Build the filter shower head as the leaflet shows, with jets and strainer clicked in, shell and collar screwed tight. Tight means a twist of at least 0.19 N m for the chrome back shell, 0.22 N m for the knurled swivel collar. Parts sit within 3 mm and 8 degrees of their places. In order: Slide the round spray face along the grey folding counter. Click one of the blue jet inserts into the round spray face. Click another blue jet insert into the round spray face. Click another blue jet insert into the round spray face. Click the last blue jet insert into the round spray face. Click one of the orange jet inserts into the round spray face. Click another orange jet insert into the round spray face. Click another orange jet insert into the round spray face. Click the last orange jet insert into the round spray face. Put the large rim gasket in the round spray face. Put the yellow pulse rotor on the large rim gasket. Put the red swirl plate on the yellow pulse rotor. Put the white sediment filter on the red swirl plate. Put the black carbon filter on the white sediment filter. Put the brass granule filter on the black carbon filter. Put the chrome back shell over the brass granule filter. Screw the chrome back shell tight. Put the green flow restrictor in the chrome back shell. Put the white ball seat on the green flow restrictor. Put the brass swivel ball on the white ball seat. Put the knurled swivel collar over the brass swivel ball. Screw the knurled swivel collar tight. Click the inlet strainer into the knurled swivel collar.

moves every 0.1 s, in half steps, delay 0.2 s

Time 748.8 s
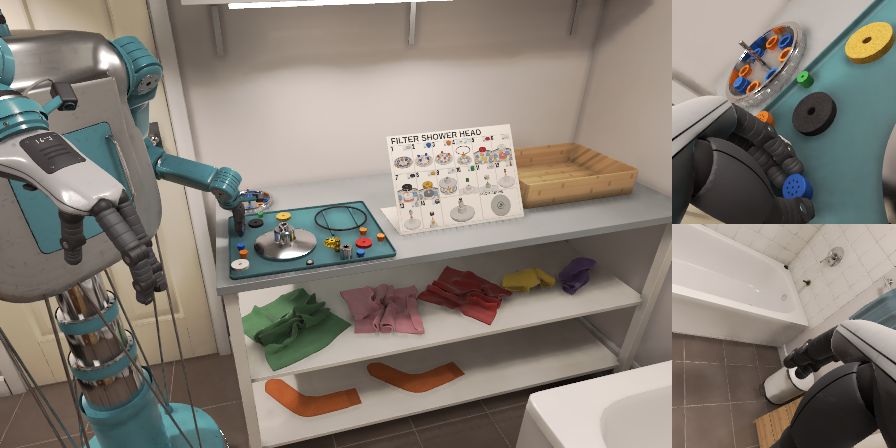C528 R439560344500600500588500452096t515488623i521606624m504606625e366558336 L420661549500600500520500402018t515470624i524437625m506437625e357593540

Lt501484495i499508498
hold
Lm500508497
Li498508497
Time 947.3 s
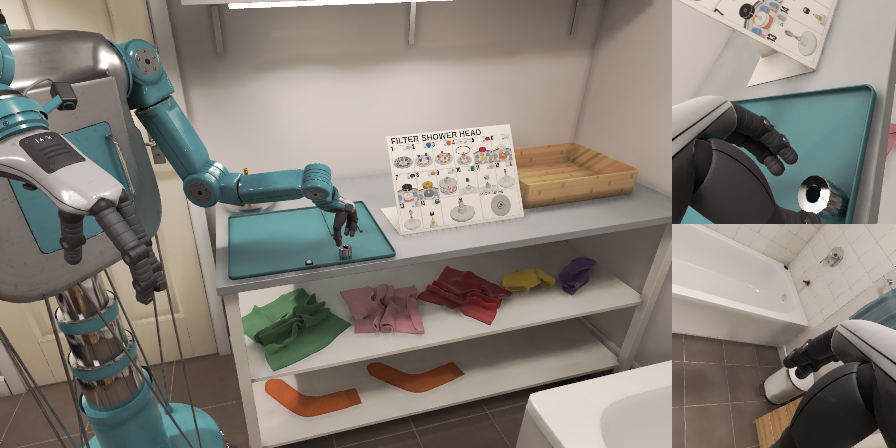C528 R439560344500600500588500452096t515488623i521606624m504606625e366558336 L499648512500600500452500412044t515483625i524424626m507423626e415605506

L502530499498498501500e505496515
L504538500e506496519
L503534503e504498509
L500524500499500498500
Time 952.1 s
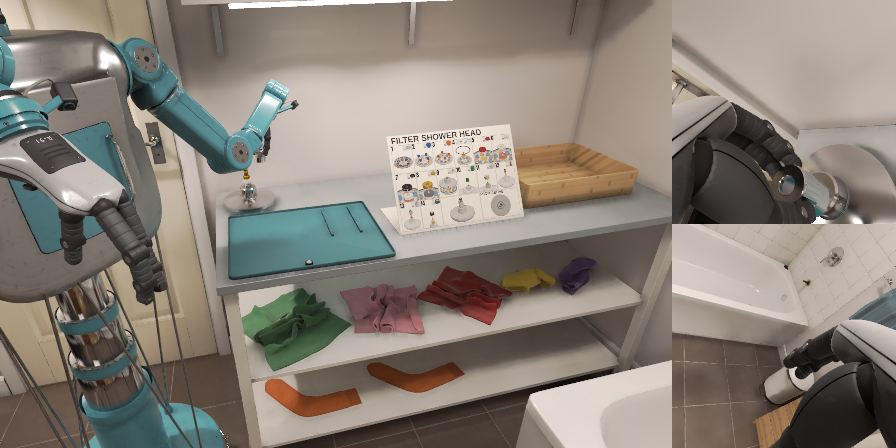C528 R439560345500600500588500452096t515488623i521606624m504606625e366558336 L429618607501600500585499448026t515474624i524433625m506432625e426595529

L468514506
hold
hold
hold
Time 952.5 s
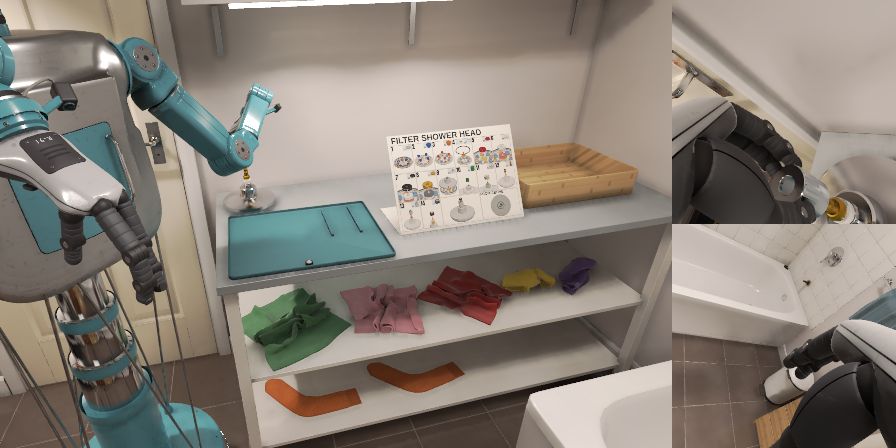C528 R439560345500600500588500452096t515488623i521606624m504606625e366558336 L418621609501600500589499454026t515474624i524433625m506432625e426594528

L499512498501500502500
L499522498
L499526498501502502500
L500522500
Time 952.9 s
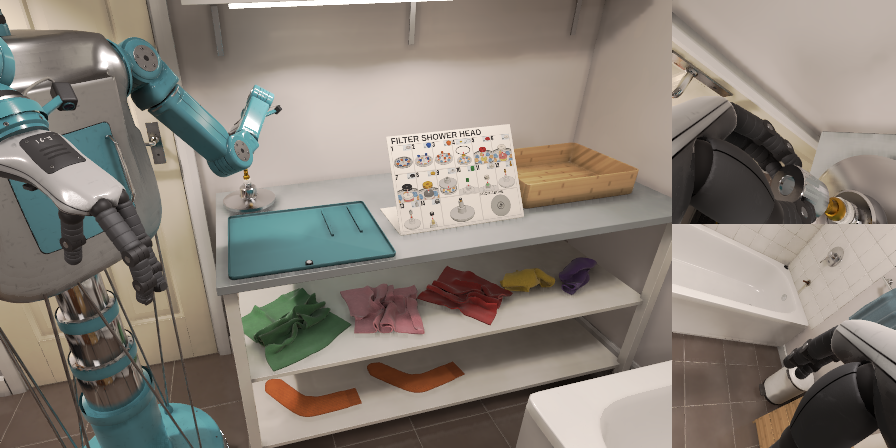C528 R439560345500600500588500452096t515488623i521606624m504606625e366558336 L418623608500600500589500454026t515474624i524433625m506432625e426595528

L500526500
L500530500
L502532499
L502532499
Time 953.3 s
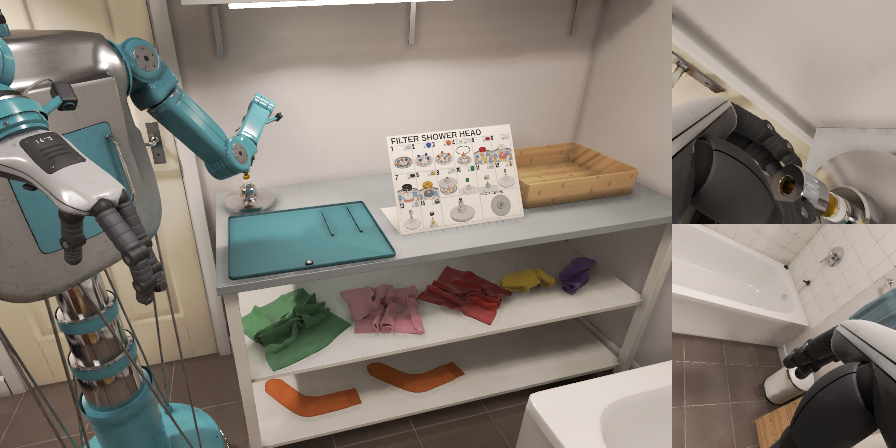C528 R439560345500600500588500452096t515488623i521606624m504606625e366558336 L418628608499600500588501453026t515474624i524433625m506432625e425596526

L500526500
L500520500
L500516500
L500518500
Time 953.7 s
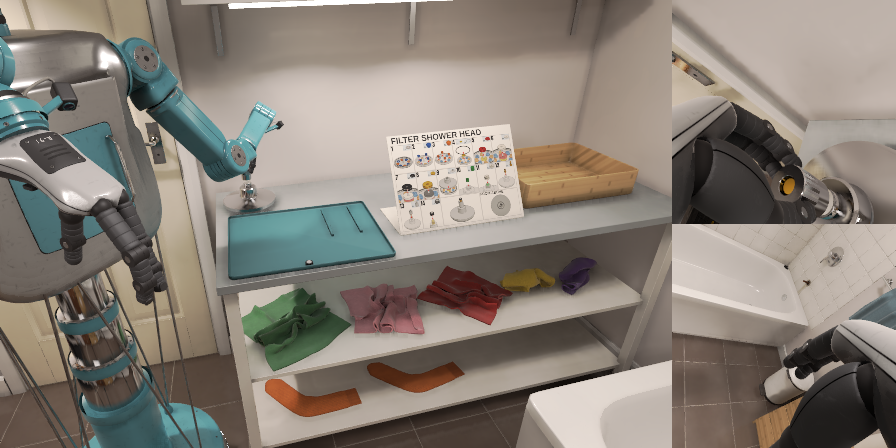C528 R439560345500600500588500452096t515488623i521606624m504606625e366558336 L418634608499600500588501453026t515474624i524433625m506432625e424597525

L500518500
L500514500
L500508500
hold
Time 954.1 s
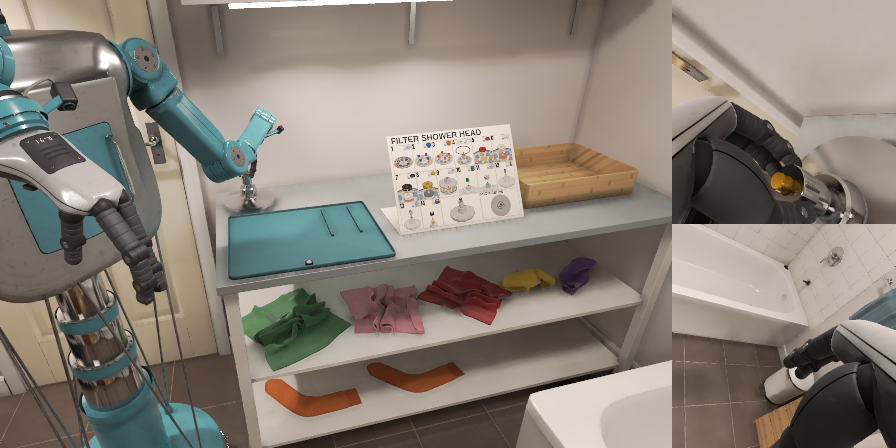C528 R439560345500600500588500452096t515488623i521606624m504606625e366558336 L418638608499600500588501453026t515474624i524433625m506432625e423598525

hold
hold
L499502498500542500500t504472490i497515495
L499502498500586500500
L499502498500606500500e415546453
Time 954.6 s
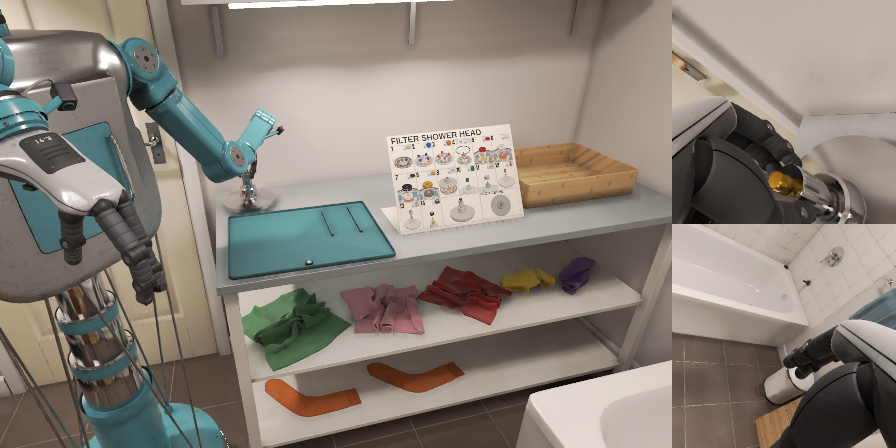C528 R439560344500600500588500452096t515488623i521606624m504606625e366558336 L418638608500600501587501450026t515474624i524433625m506432625e423598525

L499502498500608500500
L499502498500608500500
L497502499500608500500
L498502501500610500500t501472490m500512496
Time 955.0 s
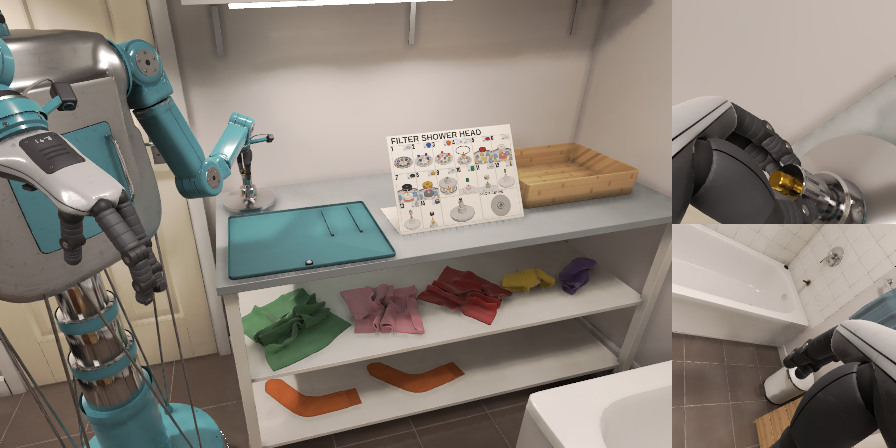C528 R439560344500600500588500452096t515488623i521606624m504606625e366558336 L418638608500600501529501404026t517473624i523433625m506432625e408606516

L498502501500610500500
L498502501499608498500
L498502501499608498500
L498502501499608498500t500472490
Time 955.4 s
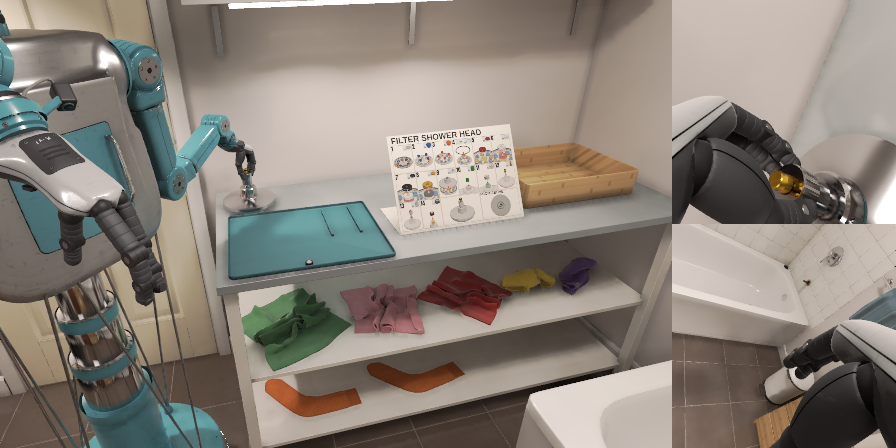C528 R439560344500600500588500452096t515488623i521606624m504606625e366558336 L418638608499600501462500408026t517473624i523433625m506432625e383608521

L498502501499608498500e453450585
L498502501499608498500
L499502503500604500500
L499502503500580500500
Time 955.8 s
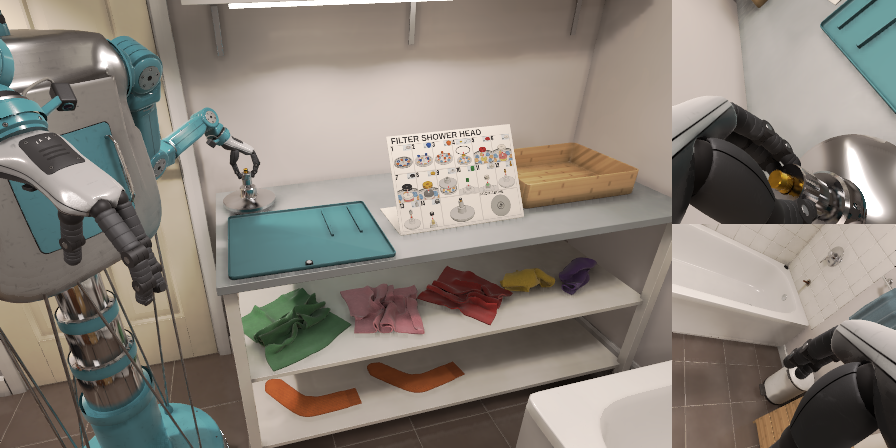C528 R439560344500600500588500452096t515488623i521606624m504606625e366558336 L417639608500600500405500470026t517473624i523433625m506432625e367599537

L499502503500552500500
L499500503500528500500t499473490
hold
hold
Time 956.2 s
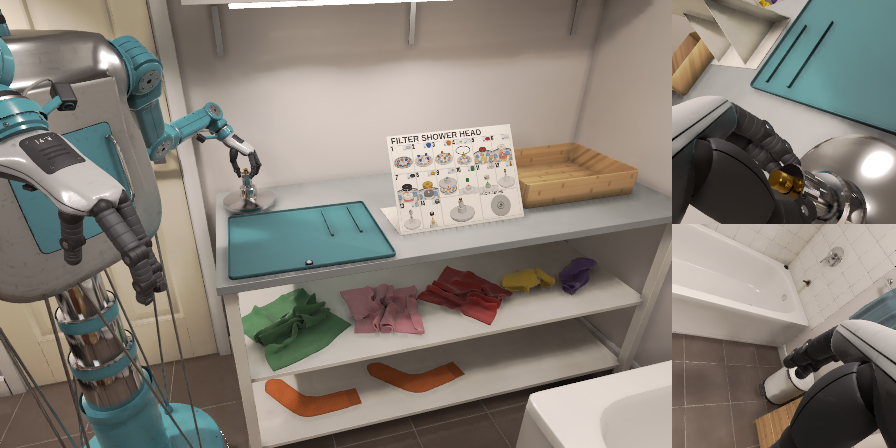C528 R439560344500600500588500452096t515488623i521606624m504606625e366558336 L417639608501600500402501520026t517473624i523432625m506432625e368589551

hold
L499502503t500486496i499508498m500507498
Lt501500500i500501500m500501500
Lt500501500i500499500m500499500
Lt500501500i500499500m500499500
Lt500502500i499498500m500498500
Lt500503500i499498500m500498500
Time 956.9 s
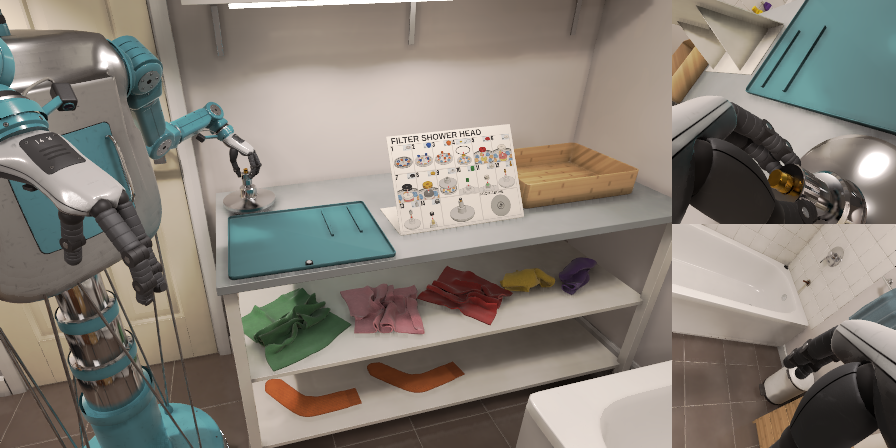C528 R439560344500600500588500452096t515488623i521606624m504606625e366558336 L417639608501600500403501523030t516475624i524430626m506430626e368588553

Lt499506500i500495500m500495500
Lt499504500i500496499
Li501498499m500498499
Lm500501500
L502498499500476500500i500501500m500501500
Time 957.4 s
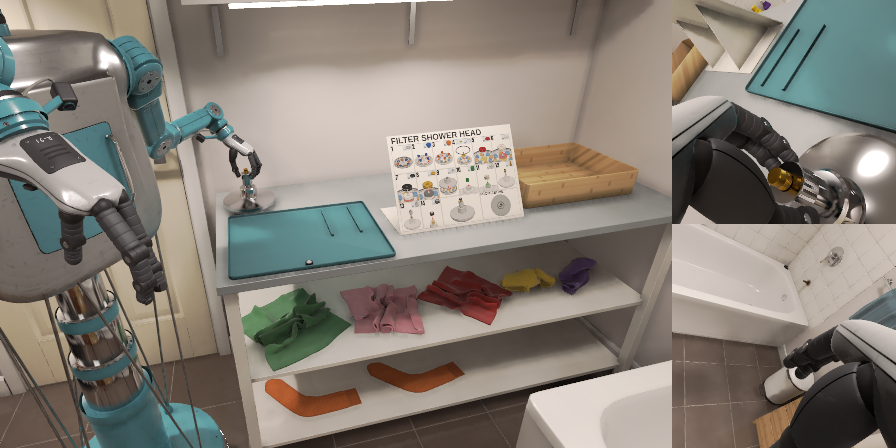C528 R439560345500600500588500452096t515488623i521606624m504606625e366558336 L417639609500600500403500523039t516480624i523426626m506426626e368588553

L501496497500434500500e486544439
L500498496500404500500
L500498496500394500500
L501500497500392500500e523554411
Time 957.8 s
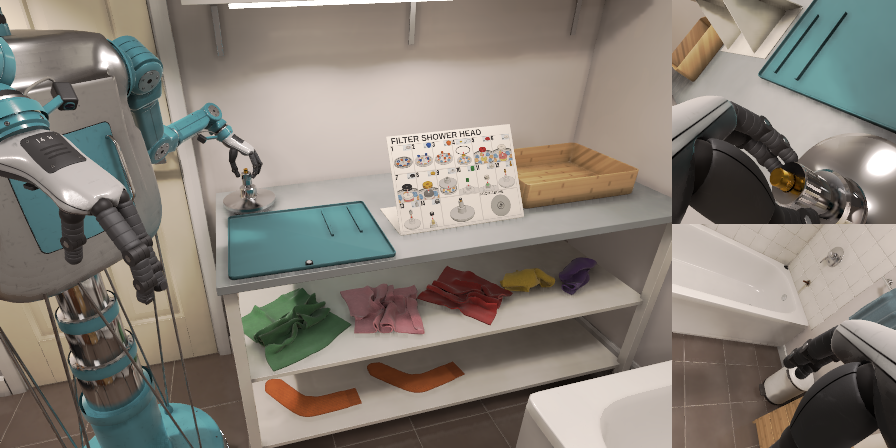C528 R439560345500600500588500452096t515488623i521606624m504606625e366558336 L417639609500600500400500510039t515480624i524426625m506426625e366592547

L502500499502392499500
L504500498502392499500
L504500498500392500500e598534436
L503500501500390500500
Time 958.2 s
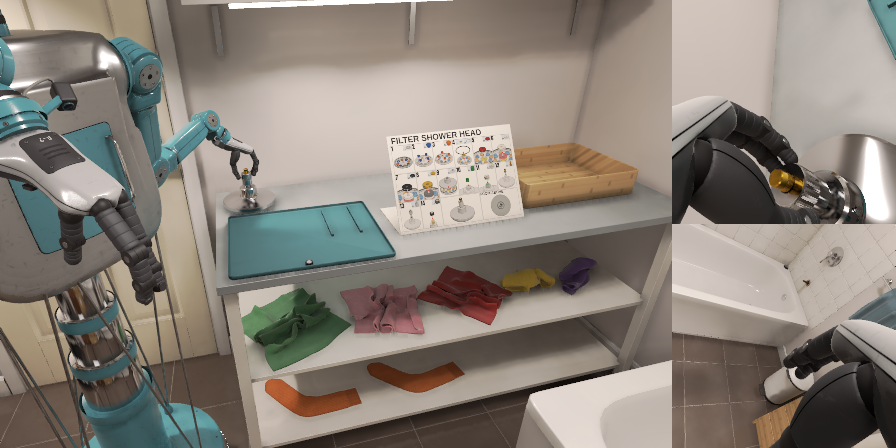C528 R439560345500600500588500452096t515488623i521606624m504606625e366558336 L417638608500600500428500430039t515480624i523426625m506426625e370604529

L503502501498390501500
L504502500499392503500
L504502498499392503500
L503500501499392503500
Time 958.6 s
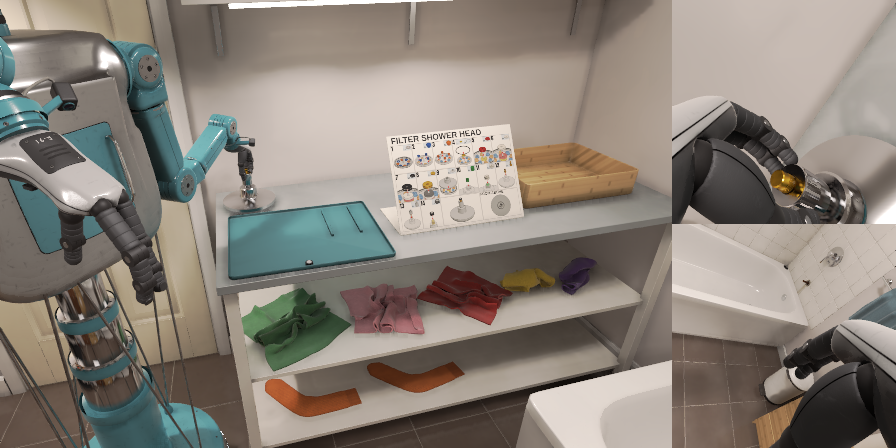C528 R439560344500600500588500452096t515488623i521606624m504606625e366558336 L418638608501600500500500400039t515480624i523426625m506426625e393609518

L503500501499392503500e597456540
L503500501499408503500
L503500501499440503500
L503500501499470503500t500496500i500504500m500505500
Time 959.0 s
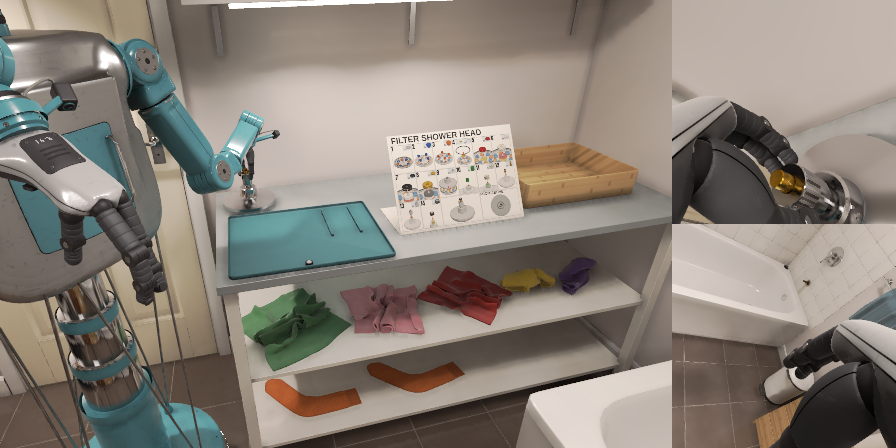C528 R439560344500600500588500452096t515488623i521606624m504606625e366558336 L418638608501600501571500430039t515480624i523426625m506426625e416602520

hold
L500500500500498500500t500496500i500504500m500505500
L500500500t500496500i500504500m500501499
Li500504500
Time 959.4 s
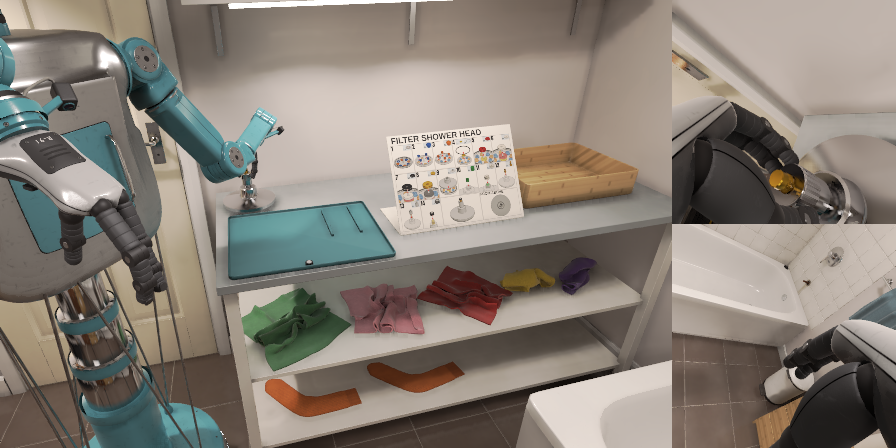C528 R439560344500600500588500452096t515488623i521606624m504606625e366558336 L418638608499600501588501453034t516478624i523429625m506429626e422598525

L502500499t499500500i500499500
Lt500492498i500504499m500506499
Lt501483496i499508498m500510498
L500502500500522500500t502481495i499510498m500511497
L500504500500564500500i499510498m499511497
L499506498500596500500t502480494i499511497m499512496
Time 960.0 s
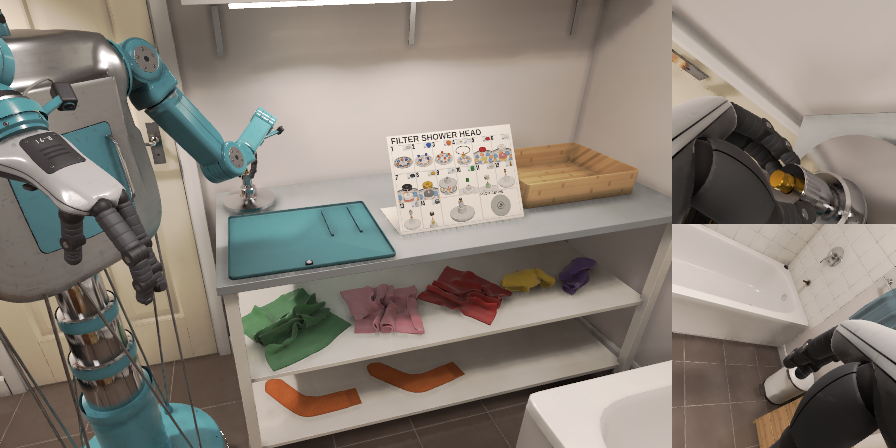C528 R439560345500600500588500452096t515488623i521606624m504606625e366558336 L418638608499600501588501453028t515474624i524431625m507431625e422598525

L499506498500606500500t502477493i499512497m499513496e406544461
L500506500500608500500t502475491i498513496m500513495
L500506500500608500500t502474491i498513496m500514495
L499504498499608498500
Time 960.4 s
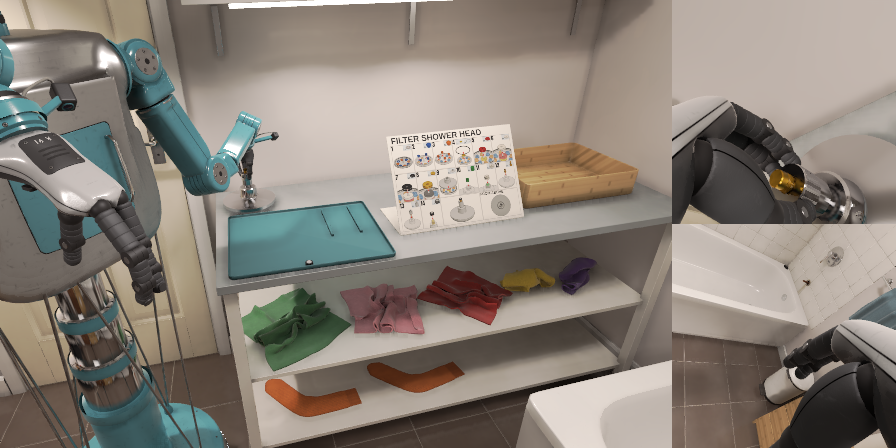C528 R439560344500600500588500452096t515488623i521606624m504606625e366558336 L418638608500600501548501412026t516473624i524432625m506432625e409606517

L499504498497610499500
L500506500498610501500
L500504500499608498500
L497504499499608498500
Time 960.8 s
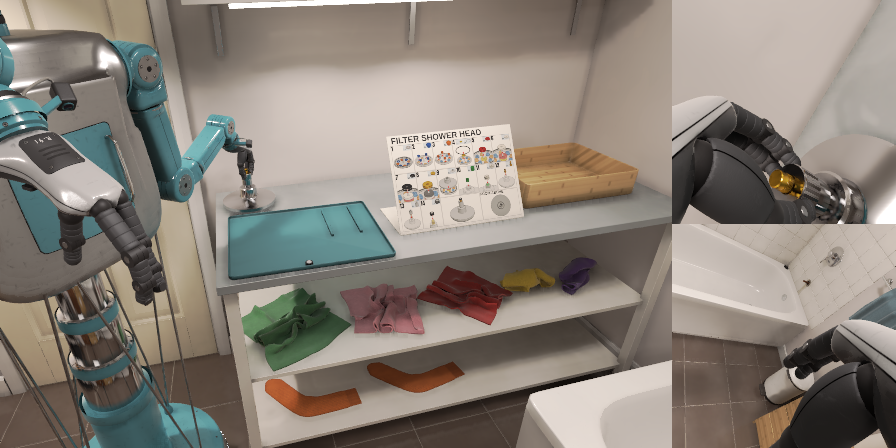C528 R439560344500600500588500452096t515488623i521606624m504606625e366558336 L418638608500600501471501404026t516473624i524432625m506432625e385608520

L498504501499608498500e441452579
L498504501497608499500
L500504500497608499500
L500504500499592498500
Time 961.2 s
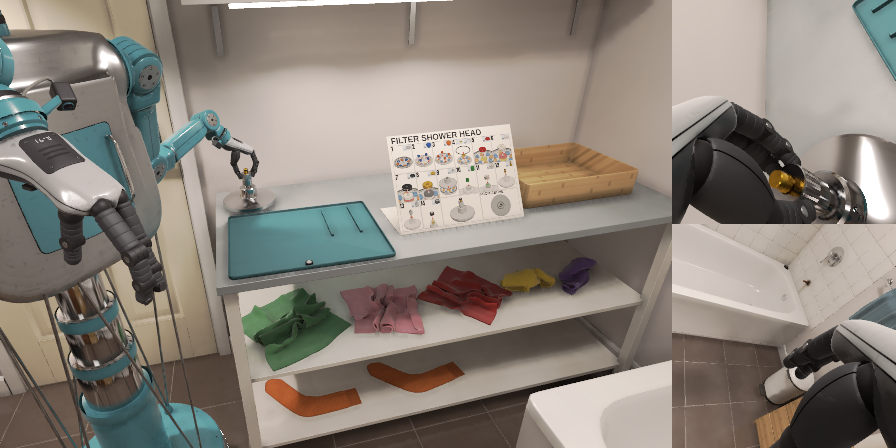C528 R439560344500600500588500452096t515488623i521606624m504606625e366558336 L417638608500600501417501444026t516473624i524432625m506433625e367600535

L500504500499566498500
L500504500500538500500
Lt501474491
L500504500498504501500
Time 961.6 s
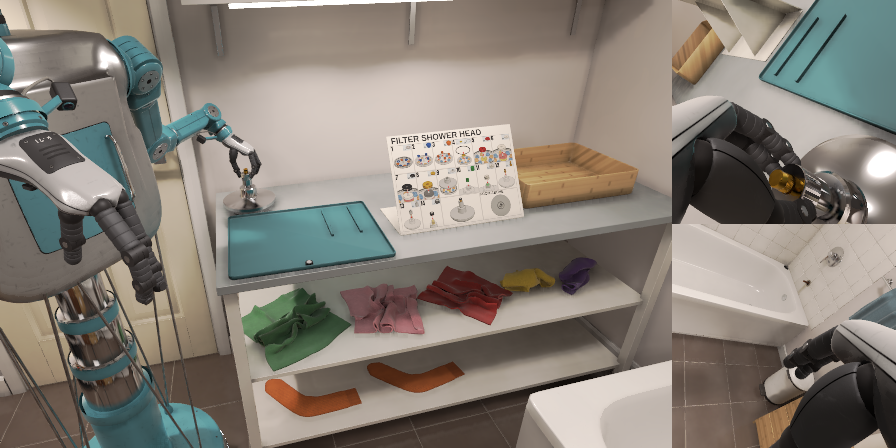C528 R439560345500600500588500452096t515488623i521606624m504606625e366558336 L417639608501600500401501515026t516473624i524432625m506433625e366589551

hold
hold
Lt500480494i499510498m500510496
Lt500493498i499503499m500504499
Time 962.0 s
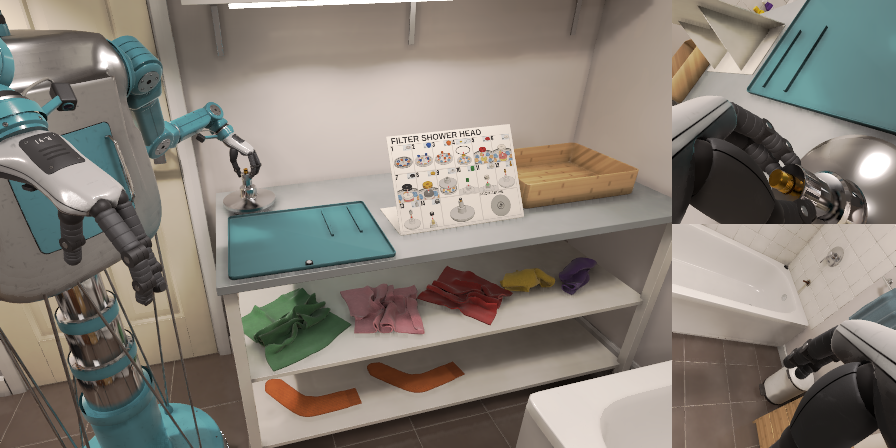C528 R439560344500600500588500452096t515488623i521606624m504606625e366558336 L417639608501600500402501522026t516473624i524432625m506433625e367588553

Lt500501500i500499500m500499500
Lt500501500i500499500m500499500
Lt500501500i500498500m500498500
Lt500502500i500498500m500498500
Lt500505500i500495500m500496500
Lm500496500
Lt499503500i500498500
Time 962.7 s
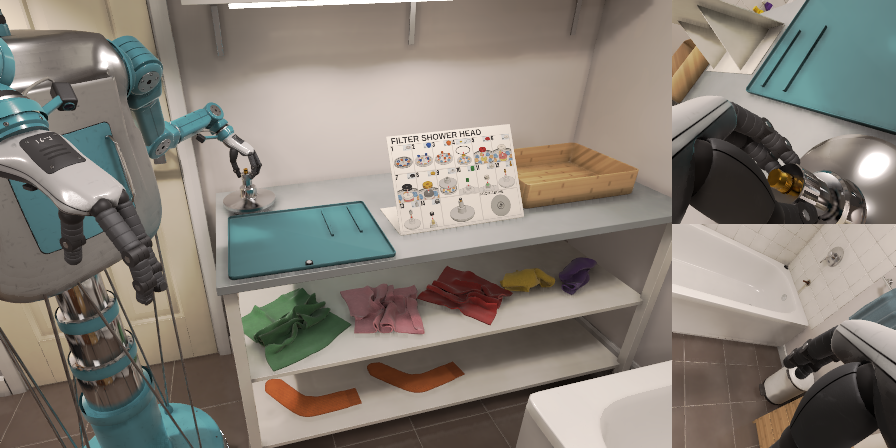C528 R439560345500600500588500452096t515488623i521606624m504606625e366558336 L417639608501600499402501522032t516476624i524430625m506430625e367588553

Lm501499500
L500498500500492500500
L500498500501456502500e488530459
L499496498501416502500
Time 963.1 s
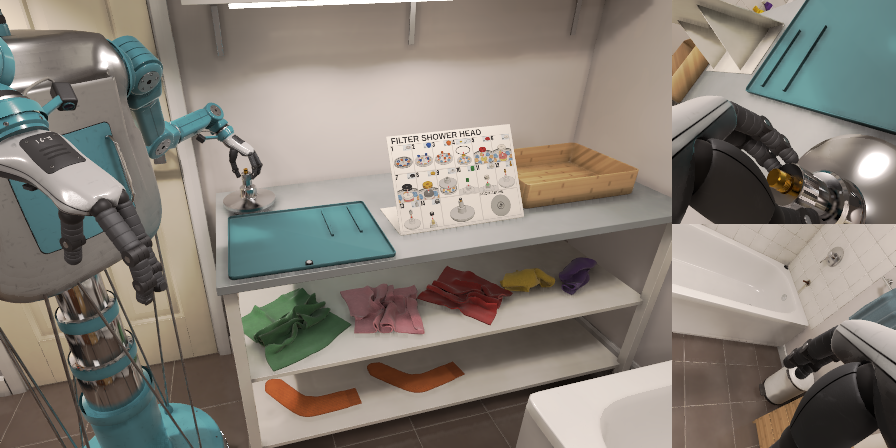C528 R439560344500600500588500452096t515488623i521606624m504606625e366558336 L417639608501600499402501522039t515480624i524426625m506426625e367588553

L500498496500396500500e489558408
L501498497502392499500
L502500499500392500500e536552414
L504500498500392500500
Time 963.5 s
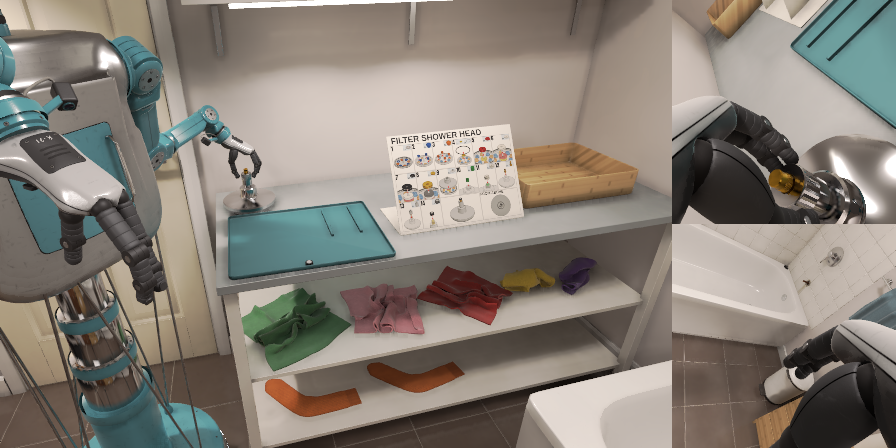C528 R439560344500600500588500452096t515488623i521606624m504606625e366558336 L417638608500600500404500472039t515480624i524426625m507426625e365597540

L504500498500392500500e587542430
L502500499501392502500
L503502501501392502500
L503500501501392502500
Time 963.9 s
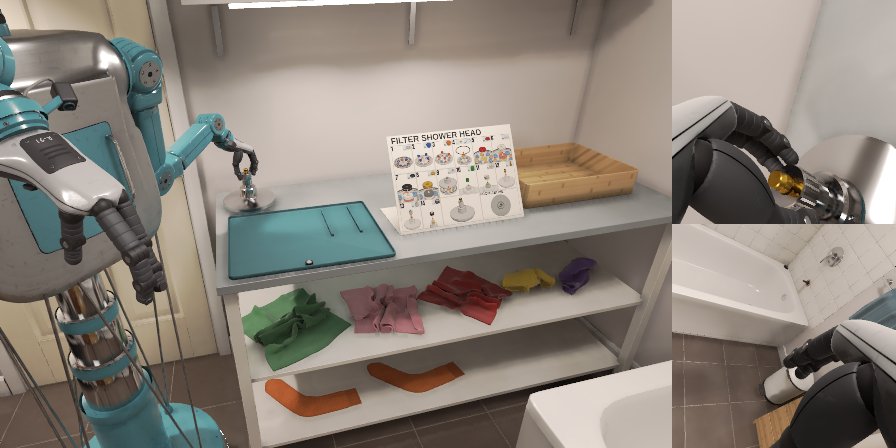C528 R439560345500600500588500452096t515488623i521606624m504606625e366558336 L418638608501600500452500412039t515480624i524426625m507426625e376606524

L503500501499392503500
L503500501499392503500
L504502500499392503500
L503500501499396503500
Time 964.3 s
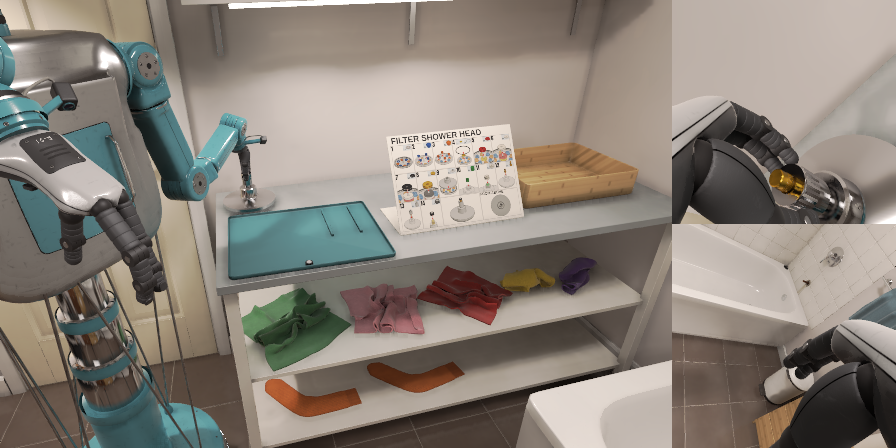C528 R439560344500600500588500452096t515488623i521606624m504606625e366558336 L418638608501600500529500404039t515480624i524426625m507426625e401608517

L503498501499424503500
L503498501499456503500t500498500i500502500m500503500
L500500500499480503500t500495500i500504500m500505500
Li500504500m500505500
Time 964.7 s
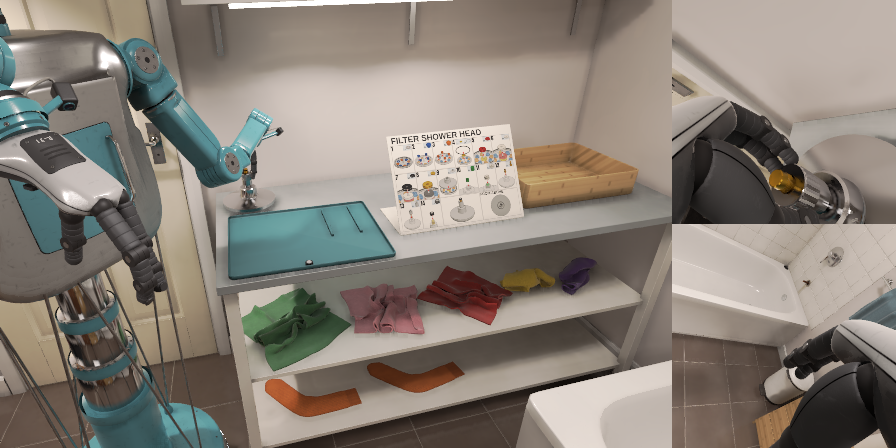C528 R439560345500600500588500452096t515488623i521606624m504606625e366558336 L418638608500600501581500442039t515480624i524426625m507426625e420600523

Lt500496500i500504500m500505500
Lt500497500i500504500m500501500
Lt500497500i500499500
Lt501492498i499503499m499506498
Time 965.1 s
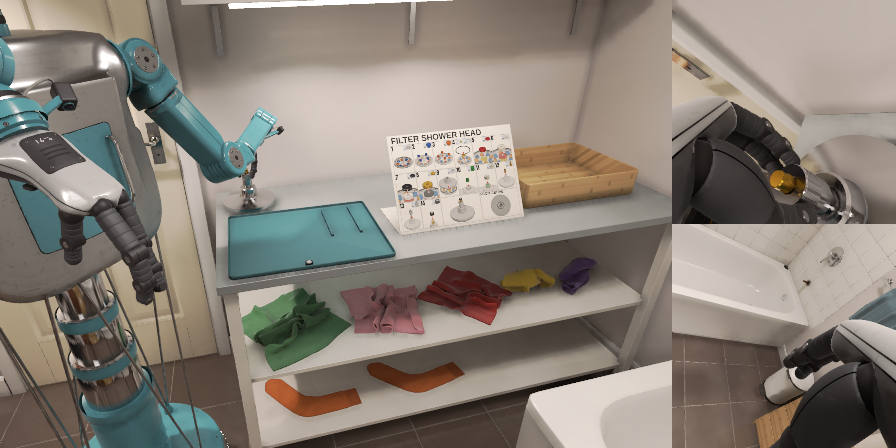C528 R439560345500600500588500452096t515488623i521606624m504606625e366558336 L418638608499600500589501454030t515475624i524431625m507430626e422598525

Lt501482495i498509498m499511496
L502502499500508500500t501482495
L502504499499544498500i499510498m500512496e464524474
L500506500499582498500t501482495i499511498
L499506498500602500500t502479494i499512497m500513496
L499506498500608500500t502476492i498513497m500514495
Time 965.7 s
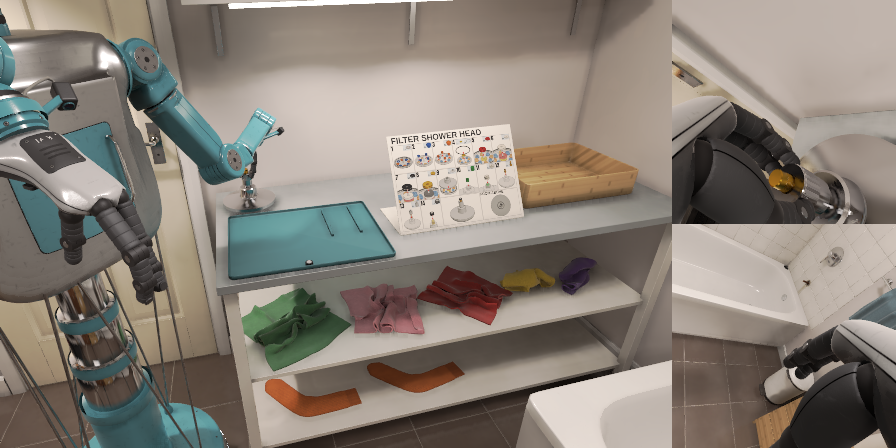C528 R439560345500600500588500452096t515488623i521606624m504606625e366558336 L418638608499600500582501443027t515473624i523431625m506431625e419600523

L500506500500610500500t502474491i498513496e387530487
L500506500499608498500
L499506498499608498500m499514495
L500506500499608498500
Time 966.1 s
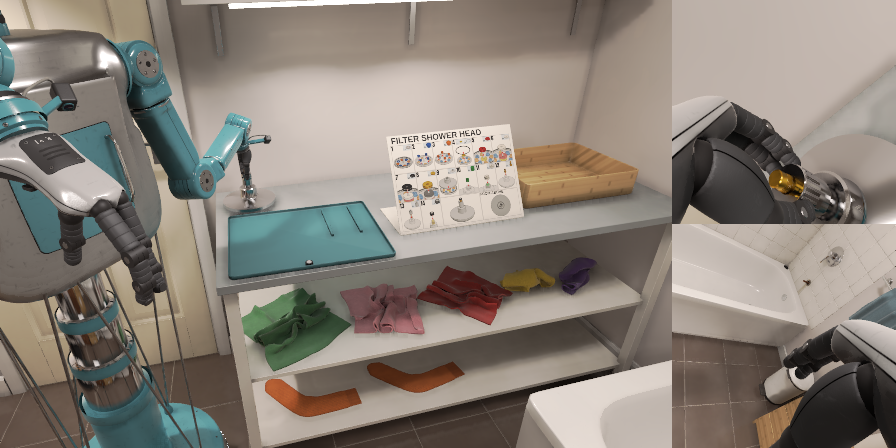C528 R439560344500600500588500452096t515488623i521606624m504606625e366558336 L418638608499600501529501404026t515473624i524432625m506432625e400608517

L500506500499608498500
L500506500499608498500
L498506501499608498500e429452576
L498506501498608501500
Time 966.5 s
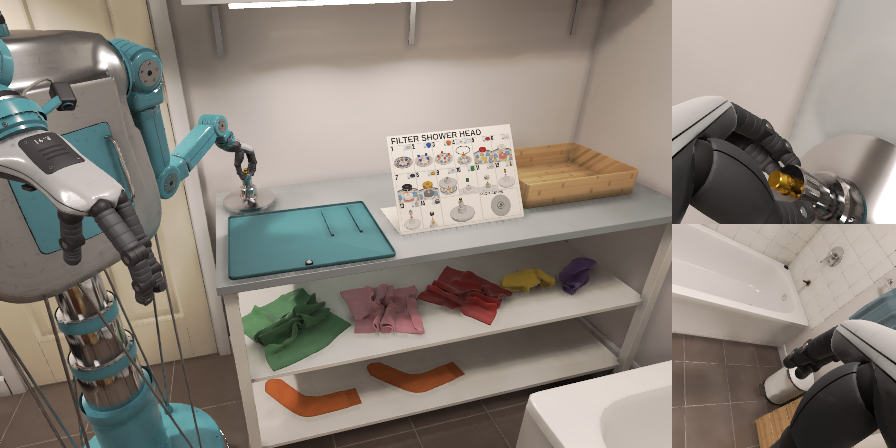C528 R439560344500600500588500452096t515488623i521606624m504606625e366558336 L418639608500600501445501416026t515473624i523432625m505432625e375606525

L500506500498608501500
L500504500499604498500e507446589
L501504502499580498500
L501504502499552498500
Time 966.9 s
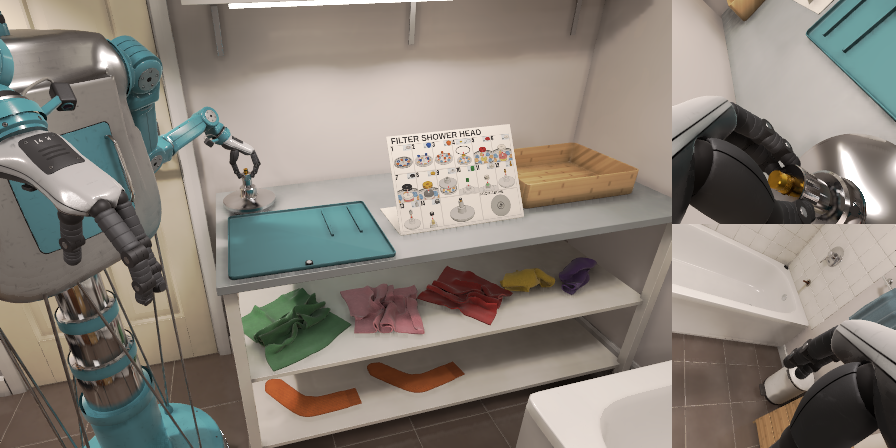C528 R439560344500600500588500452096t515488623i521606624m504606625e366558336 L417639608500600501405500470026t515473624i523432625m505433625e364595542

L500504500500526500500
L500504500498510501500
hold
hold
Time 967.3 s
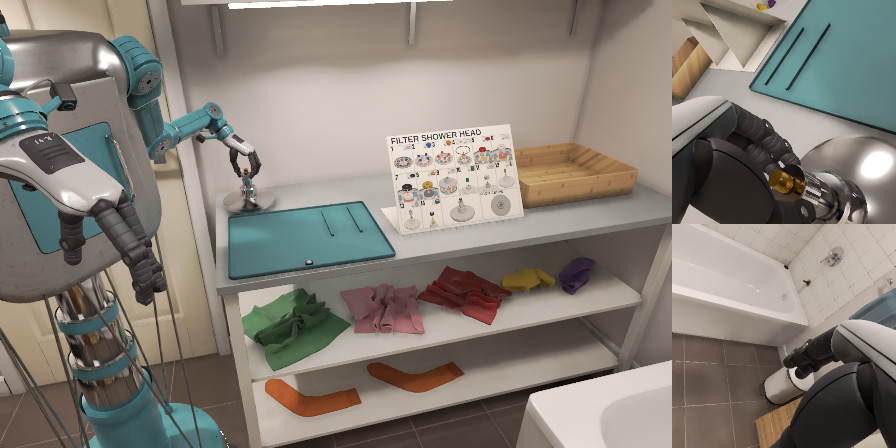C528 R439560344500600500588500452096t515488623i521606624m504606625e366558336 L417639608501600500402501521026t516473624i523432625m505433625e367588552

Lt500480494i499509498m500510497
Lt500493498i500503499m500503499
Lt500501500i500499500m500499500
Lt500501500i500499500m500499500
Lt500501500i500498500m500498500
Lt500502500i500498500m500498500
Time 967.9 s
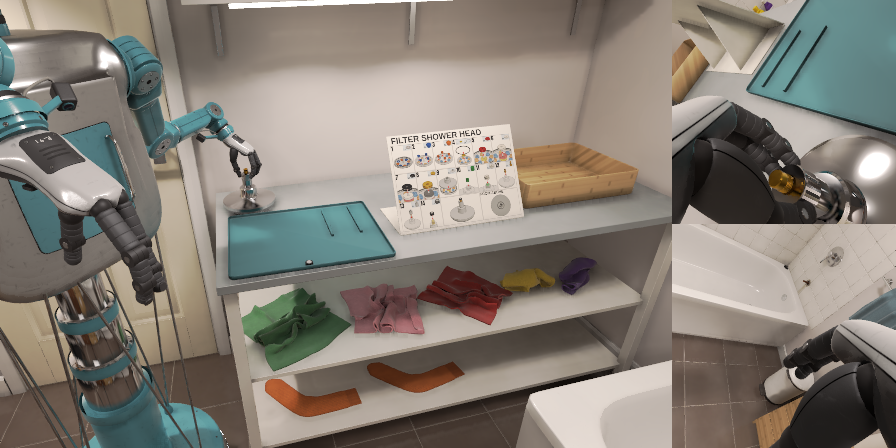C528 R439560344500600500588500452096t515488623i521606624m504606625e366558336 L417639608501600500402501522029t516475624i524431625m505432625e367588553

Lt500505500i500495500m500495500
Lm501496500
Lt500503500i500498500
hold
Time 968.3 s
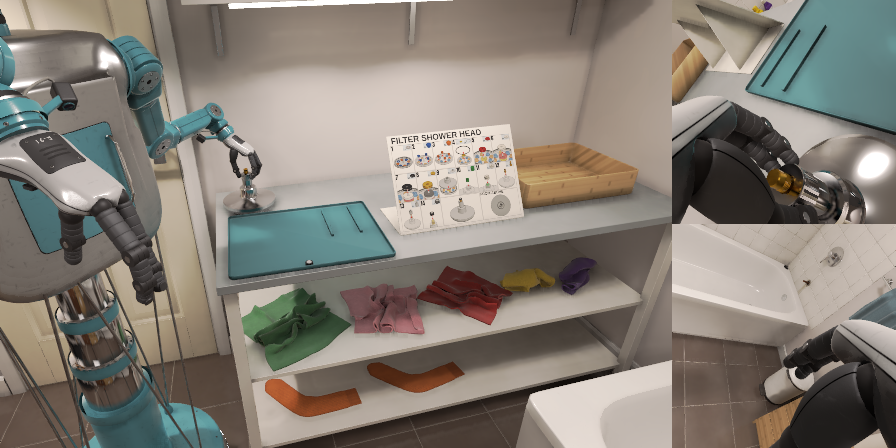C528 R439560345500600500588500452096t515488623i521606624m504606625e366558336 L417639608501600499402501522036t515479624i524427625m505428625e367588553

L500500500500492500500
L500498500501456502500
L501496497501416502500
L500496496502396499500e486558410
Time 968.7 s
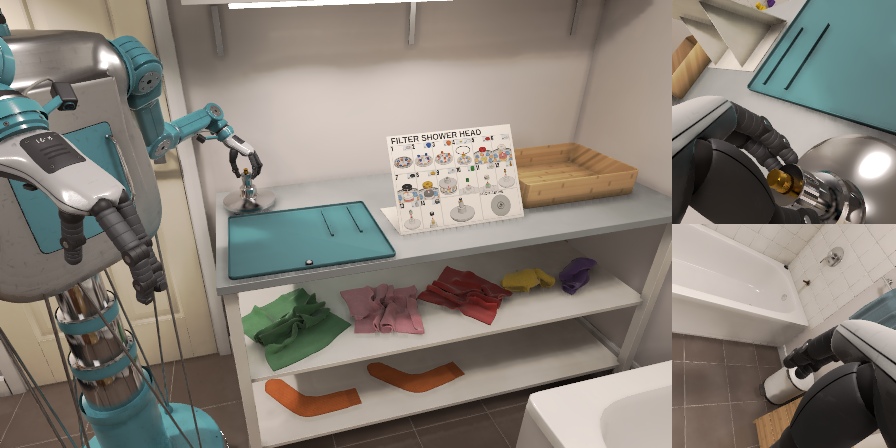C528 R439560345500600500588500452096t515488623i521606624m504606625e366558336 L417639608501600499401501516039t515480624i524426625m506426625e367588552

L501498497502392499500
L502500499500392500500e534552415
L503500501500392500500
L502500499500392500500e585544431
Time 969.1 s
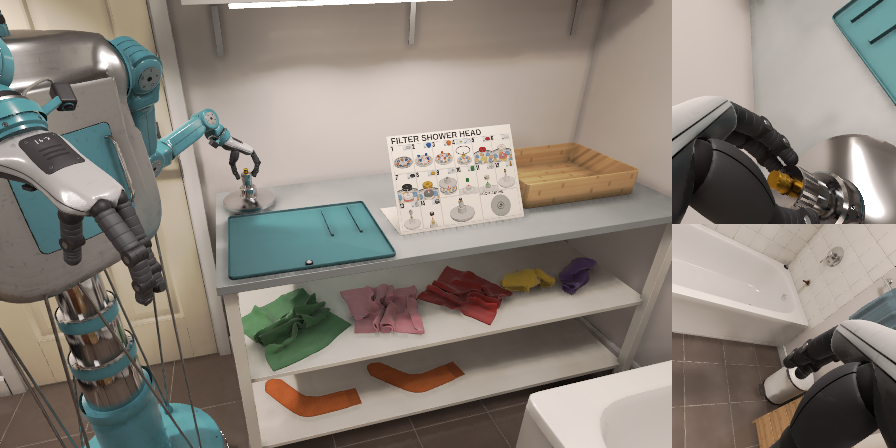C528 R439560344500600500588500452096t515488623i521606624m504606625e366558336 L417639608500600500416500445039t515480624i524426625m506426625e364599536

L502502499500392500500
L502502499501392502500
L503500501501392502500
L504500500501392502500
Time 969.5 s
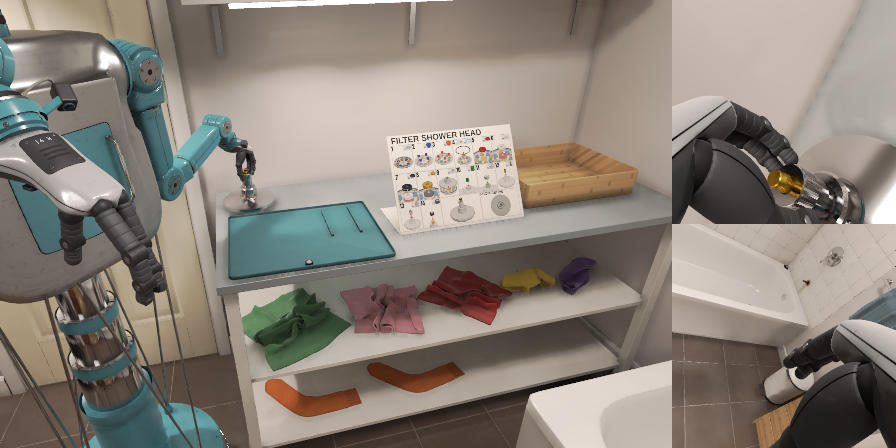C528 R439560344500600500588500452096t515488623i521606624m504606625e366558336 L418639608501600500480500402039t515480624i524426625m506426625e381608521

L504502500499390503500
L503500501499390503500
L503500501499398503500
L503500501499424503500
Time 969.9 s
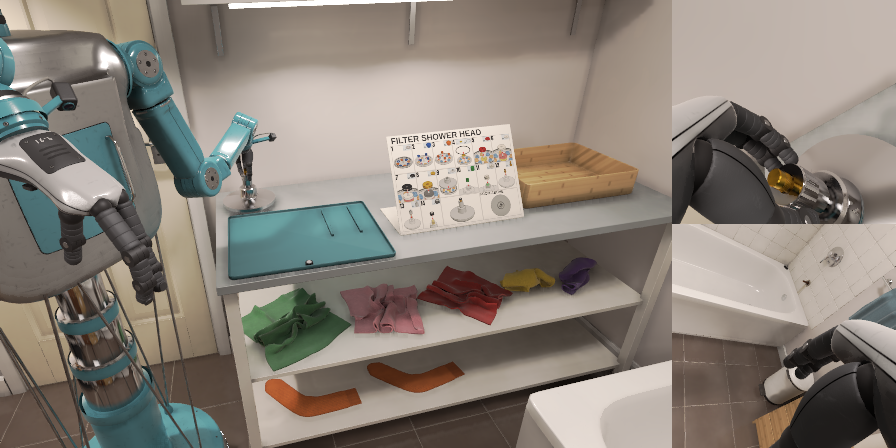C528 R439560344500600500588500452096t515488623i521606624m504606625e366558336 L418639608501600501556500417039t515480624i524426625m506426625e406606518

L503500501499456503500t500497500i500502500m500503500
L500500500498480501500t500495500i500504500m500505500
L500500500498494501500m500505500
Lt500496500i500504500m500505500
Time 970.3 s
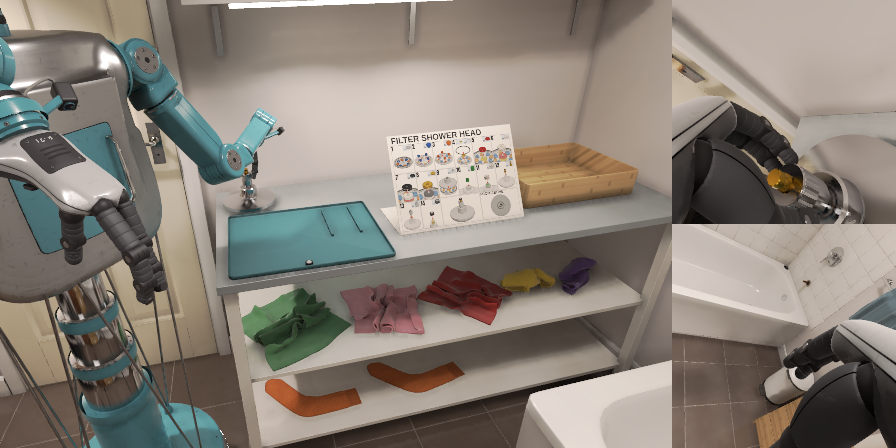C528 R439560345500600500588500452096t515488623i521606624m504606625e366558336 L418639608500600501587501451038t515480624i524427625m506427625e421599525

L502500499t500497500i500501500m500500499
Lt500497500i500499500
Li500502500m500504499
Lt501487496i499508498m500511497
Lt502477492i498514496m499516495
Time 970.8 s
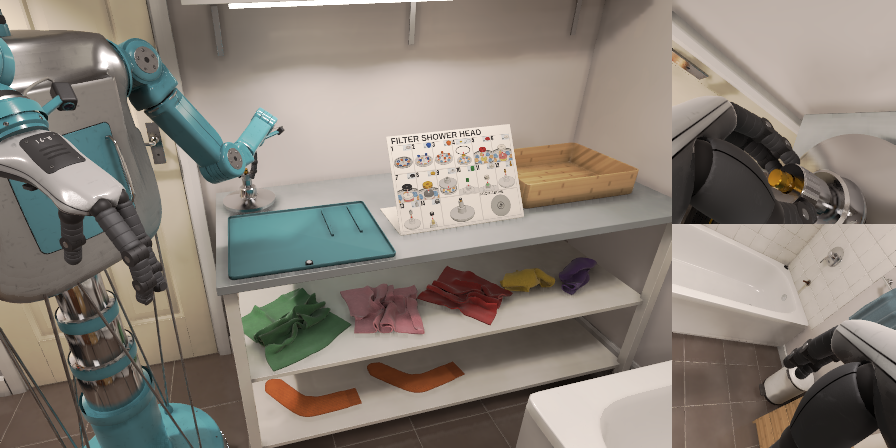C528 R439560345500600500588500452096t515488623i521606624m504606625e366558336 L418638608499600500589501453030t516475624i524430625m506429626e421599526

Lt502475491i498515496m499516494
L500500500500508500500
L500502500500544500500e463524475
L499504498500582500500t501478493i498512497m500513495
L499504498499602498500t501482495i499510498m501512497
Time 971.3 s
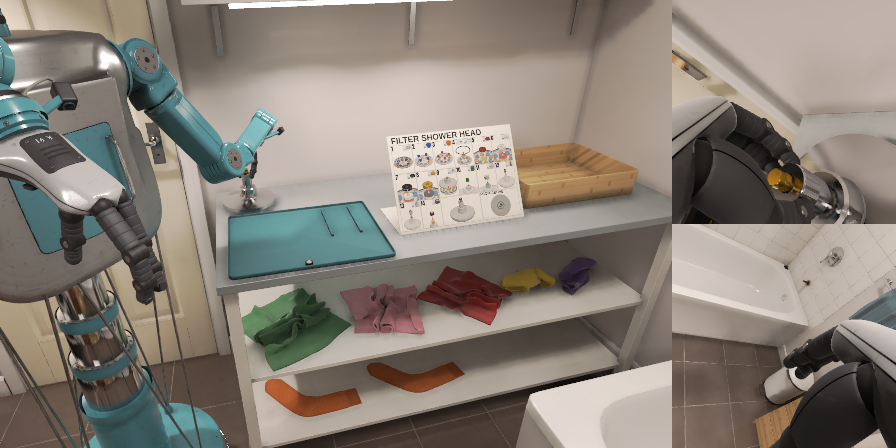C528 R439560345500600500588500452096t515488623i521606624m504606625e366558336 L418639608499600500587501451026t516472624i524431625m505431625e421599525

L499506498499606498500t501479493i499511497m500513496e399536471
L499506498500608500500t501476492i499513497m500514495
L500506500500608500500t501475491m500515494
L500504500499608498500
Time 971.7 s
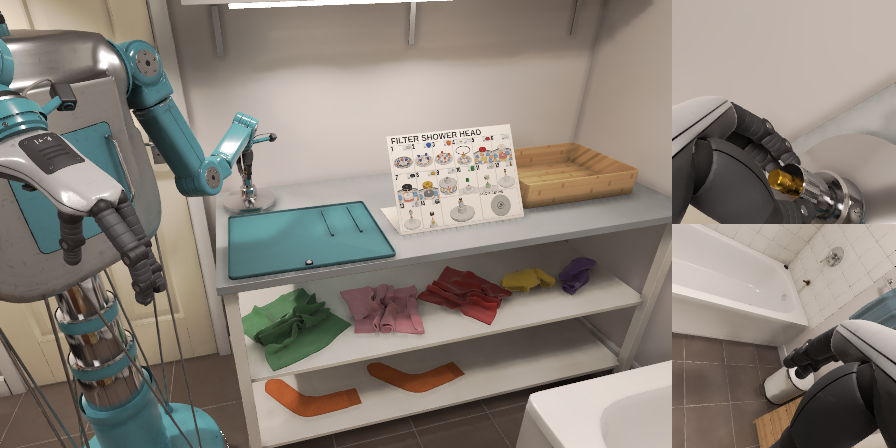C528 R439560344500600500588500452096t515488623i521606624m504606625e366558336 L418639608500600501539501408026t516473624i524431625m506432625e404607518

L500504500499608498500
L500504500499608498500
L500504500497608499500
L498504501497608499500e432450577
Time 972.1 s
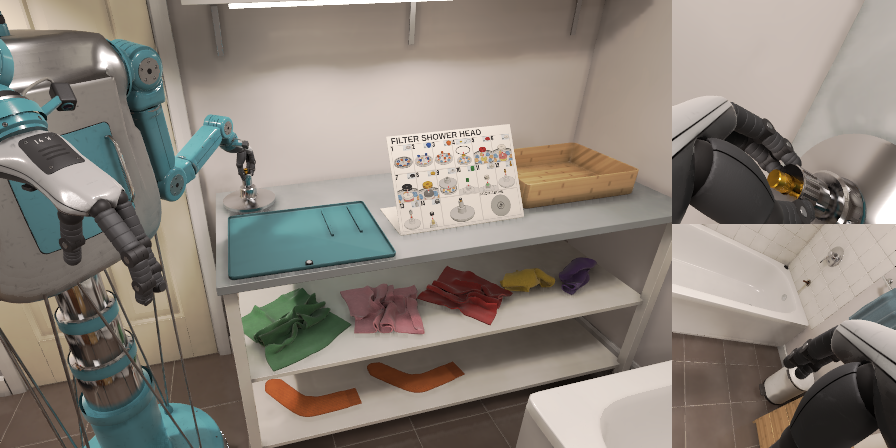C528 R439560344500600500588500452096t515488623i521606624m504606625e366558336 L418639608500600501462501407026t515473624i524433625m506432625e379607522

L498504501499608498500
L500504500499608498500
L501504502497602499500t503474491m499514495e509446588
L501504502497580499500
